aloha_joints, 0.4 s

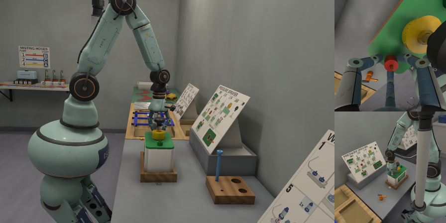R joints -21 11 137 -14 27 -167, 289 101 920, 1 -6 -100, -94 -34 2, 38, tips 0 -27 146, 24 13 147, -23 14 146. Torso joints 279. Base. Camera 364 -1064 1278, -3 97 -22, 100 4 5
[-0.368, 0.193, 2.389, -0.243, 0.463, -2.906, 0.27, 0.000, -0.027, 0.146, 0.024, 0.013, 0.147, -0.023, 0.014, 0.146, 0.279, 0.000, 0.000, 0.000]

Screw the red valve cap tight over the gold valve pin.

[-0.369, 0.193, 2.390, -0.243, 0.463, -2.904, 0.19, 0.000, -0.020, 0.146, 0.021, 0.012, 0.146, -0.017, 0.010, 0.146, 0.279, 0.000, 0.000, 0.000]
